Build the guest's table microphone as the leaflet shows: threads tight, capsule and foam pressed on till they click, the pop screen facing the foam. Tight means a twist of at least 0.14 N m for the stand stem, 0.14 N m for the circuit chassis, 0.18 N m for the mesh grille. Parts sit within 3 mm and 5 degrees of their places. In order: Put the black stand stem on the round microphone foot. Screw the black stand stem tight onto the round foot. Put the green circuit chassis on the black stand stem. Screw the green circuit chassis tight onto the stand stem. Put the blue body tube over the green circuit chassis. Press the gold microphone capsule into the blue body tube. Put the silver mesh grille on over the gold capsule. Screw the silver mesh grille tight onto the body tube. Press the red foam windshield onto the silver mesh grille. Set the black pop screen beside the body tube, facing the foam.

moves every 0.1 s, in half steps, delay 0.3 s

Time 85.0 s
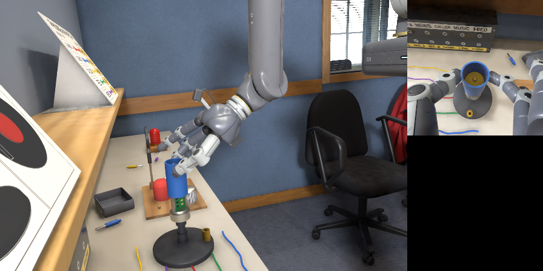C514 R481555406421559480475500597040t500467675i530595676m500531677r470595677e542420397

R502516499
R502514499
R500512500
R500506500
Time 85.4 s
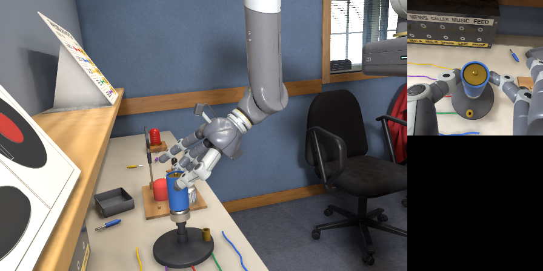C514 R481562406421559480475500597040t500467675i530595676m500531677r470595677e539426397

R503502500
hold
hold
Rt500524492m500464486
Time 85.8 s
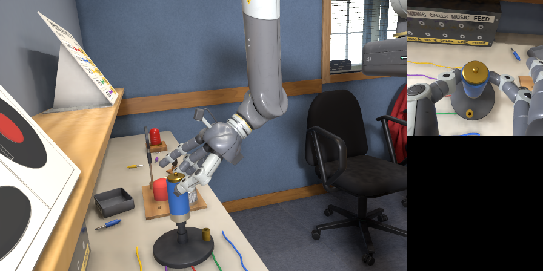C514 R481564406421559480475500597040t500467675i530595676m500531677r470595677e539427397

Rt500508498m500487497
Rt500499500m500501500
R500500500t500498500m500501500
R503496500t500497500m500502500
R507486502t500496500m500503500
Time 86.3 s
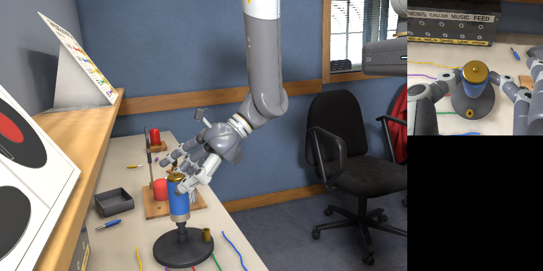C514 R482564406421559480475500597043t500466675i530595676m500532677r470595677e539427397

R515470505t500494500i500515492m500506500r500515492
R523456509i500519489r500522487
R527454516499502498500t500496501i500519489r500522486
R523460530i500516489r500514490
